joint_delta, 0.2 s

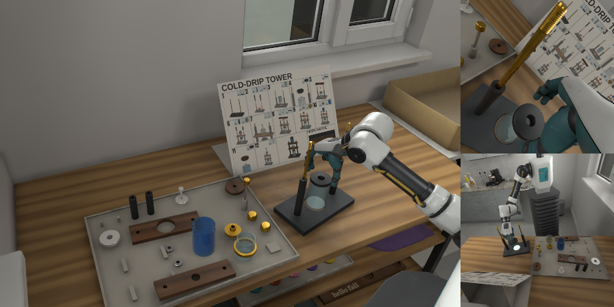R joints 8 35 110 27 -77 18, 476 -388 128, 0 0 -100, 99 -11 0, 71, tips 15 4 125, 24 89 125, 6 89 126, -10 42 58, -22 41 53. Torso joints 372. Base. Camera 62 411 825, 56 -58 -60, -70 -71 4

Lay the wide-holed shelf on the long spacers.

R522531536529453525502t500498500i500502500m500501500r500499506l501499503 B500500500
